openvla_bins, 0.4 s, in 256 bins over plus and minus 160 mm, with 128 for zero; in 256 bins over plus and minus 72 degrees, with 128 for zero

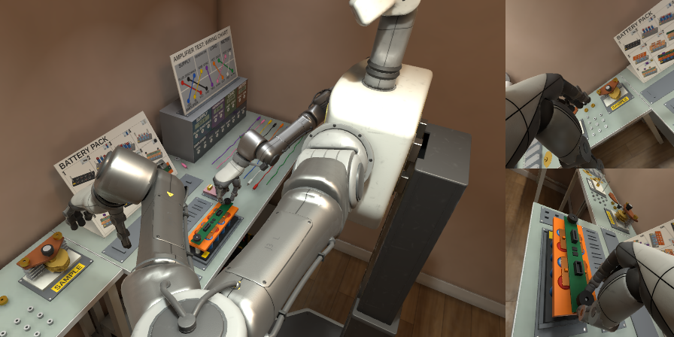R -92 113 1323, -4 79 61, -86 29 -43, 11, tips 15 31 134, 16 67 135, 7 49 67, -11 47 60. L -306 126 766, -6 78 62, 89 33 -33, 104, tips 9 10 133, 25 -112 135, 7 -113 135, -11 -113 131. Base. Camera 1013, 5 -78 -62

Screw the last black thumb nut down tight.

127 127 128 124 193 179 0 128 128 128 128 128 128 128 128 128 128 128 128 128 128 127 128 128 128 255 128 128 128 128 128 128 128 128 128 128 128 128 128 128 128
